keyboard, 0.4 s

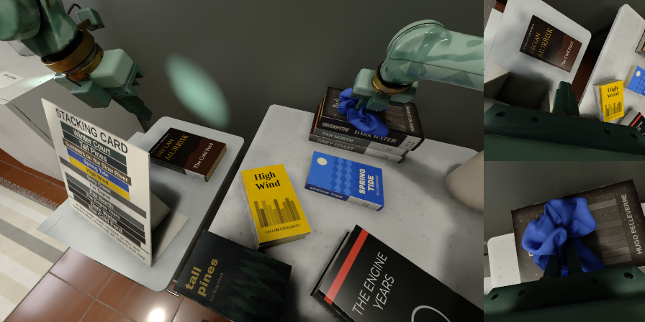R 325 325 441, 18 87 47, 93 0 -36, 11. L -193 247 315, 24 93 26, 96 -20 -19, 0. Base. Head 9 52. Camera 1192, 0 78 62, 100 0 0

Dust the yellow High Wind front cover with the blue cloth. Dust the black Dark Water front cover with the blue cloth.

R> a46 w55 x5
